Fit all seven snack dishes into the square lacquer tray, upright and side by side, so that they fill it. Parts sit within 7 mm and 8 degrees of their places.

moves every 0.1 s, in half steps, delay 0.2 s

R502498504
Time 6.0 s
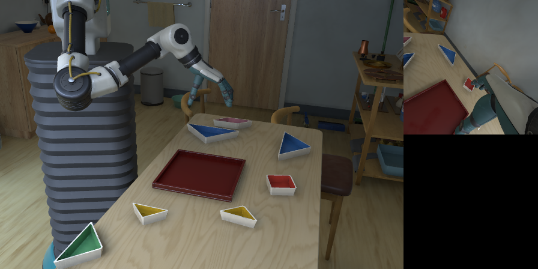C524 R509598531500600500599500512096t515488623i521606624m504606625r487607622l472604602e417580498

hold
Ri501500500r500489501l500498501
Ri502500500m501500500r500458494l502476507
Rm502500500r502437467l506446496
Rm502500500r503449447l507439468
Ri501500500r502476456l505461455
Rr501496479l501489465
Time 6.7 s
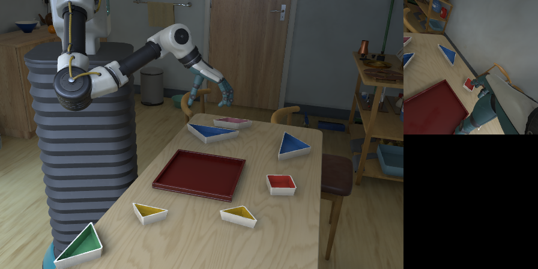C524 R509598531500600500599500512096t515488623i523605624m505606625r488563614l474577609e417580498

Rl500501483
Rt500501500i500499500m500499500r500501495
R503498503t500512501i500485501m500488500l501500497
R506498500500502500500i500485501
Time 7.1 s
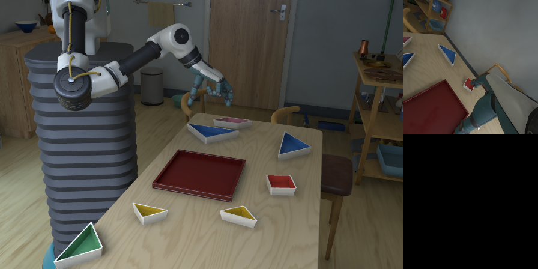C524 R509598531500600500599500512096t515488623i524605624m506606625r490539570l478539563e417580498

R517498493500508500500t500514501i500487500m500488500
R529496486498514501500t500512500i500489500m500488500
R538496477499520503500t500513500i500488500m500488500
R542498471499526503500t500513500i500488500m500488500
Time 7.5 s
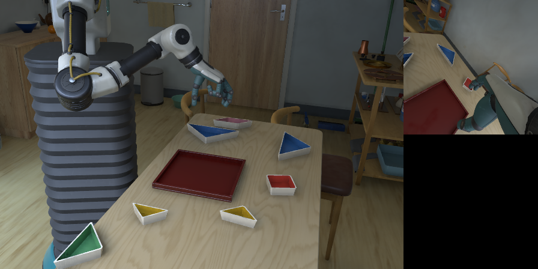C524 R510598531500600500599500511080t515499624i524591625m506596625r490540566l479539560e418580499

R542498465499528503500t500512500i500488500m500488500
R535498464499528503500t500510500i500488500m500488500
R527496461499528503500t500509500i500488500m500488500
R518496460501530502500t500509500i500495500m500488500
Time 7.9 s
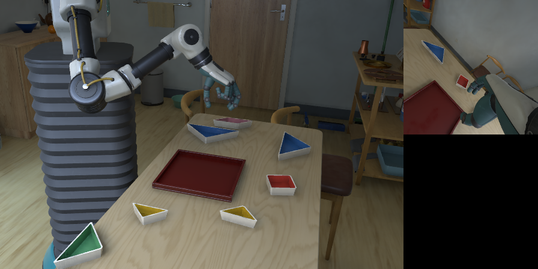C524 R517598525498600500600502496051t515514624i524577625m506581625r490540566l479539560e426585506

R511500459501530502500t500509500i500495500m500495500
R504504457499528503500t500504500m500495500
R497520458499528503500t500504500
R489538459501528502500t500506498i500496499m500495498r500500499l500500499
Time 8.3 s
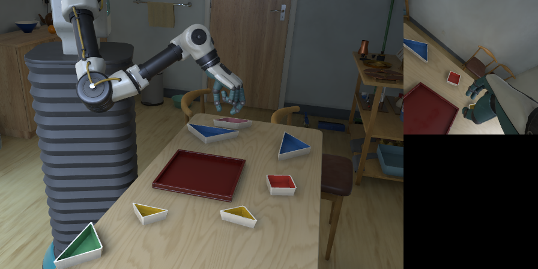C524 R522598516496600502597504474024t515527625i524565626m506565626r490540566l479539560e430584506

R481558456501528502500t500501500i500499500m500499500r500499500
R474566454501528502500t500501500i500501500r500500501
R467574453501528502500t500498501i500502500r500500501
R461576453501528502500i500501500
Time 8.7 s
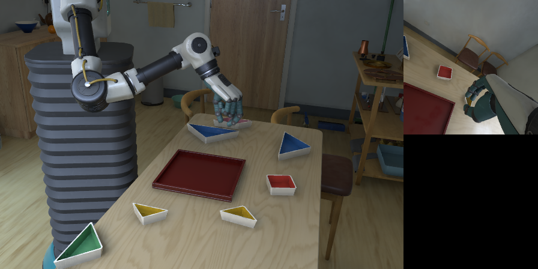C524 R521605507495600503590506456014t515532624i524561625m506562625r490540566l479539559e426583503

R452576453501528502500
R445576452501528502500
R438576450501528502500
R431576449501528502500
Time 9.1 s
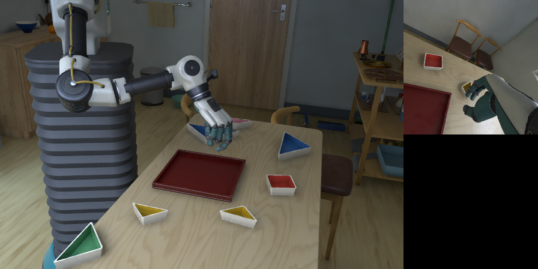C524 R514618499494600505581507442018t515530625i524563625m506563626r490540566l479539559e416582500

R424574449501528502500
R419574447501528502500
R416572449501526502500
R422562455501524502500
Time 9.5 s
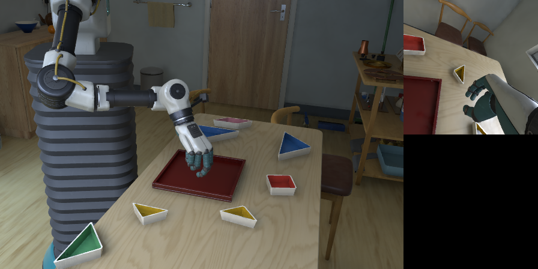C524 R500636487494600507567509426018t515530625i524563625m506563626r490540566l479539559e405577495

R439546467501518502500
R464526481501510502500
R484510492
R496502500500502500500
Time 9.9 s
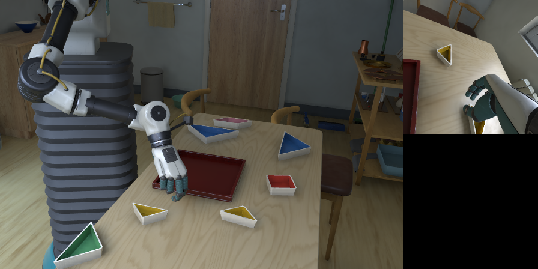C524 R485649478494599509554511416018t515530625i524563625m506563626r490540566l479539559e396573492

hold
hold
hold
hold
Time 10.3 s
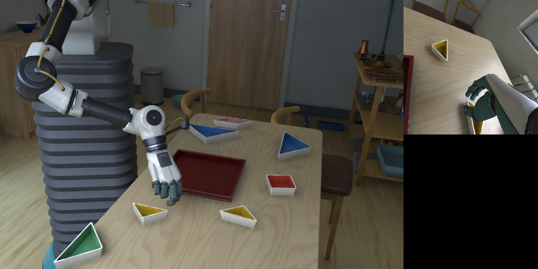C524 R482650477495599509552511415018t515530625i524563625m506563626r490540566l479539559e395572492

hold
R502494504
hold
R502496504
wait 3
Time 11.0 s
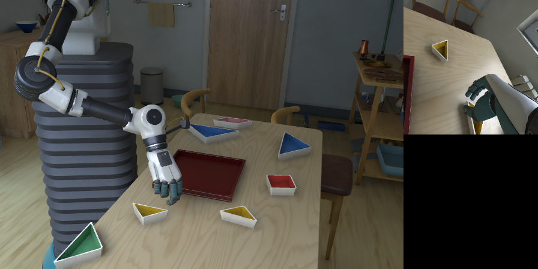C524 R482650477494599509552511415018t515530625i524563625m506563626r490540566l479539559e395572492

B498498496
B493493486
B489488477
B488487476
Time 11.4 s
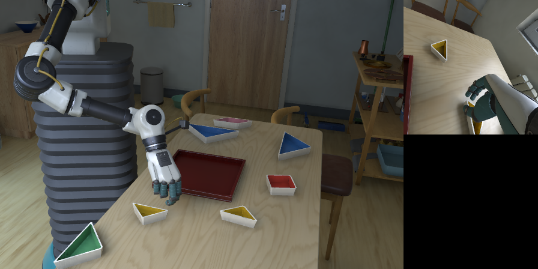C524 R481650476494599509552511415018t515530625i524563625m506563626r490540566l479539559e394572492

B493492486
hold
hold
hold
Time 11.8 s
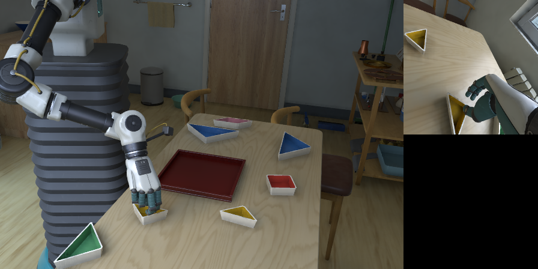C524 R469650466496599510547511412018t515530625i524563625m506563626r490540566l479539559e384572487

hold
hold
hold
hold
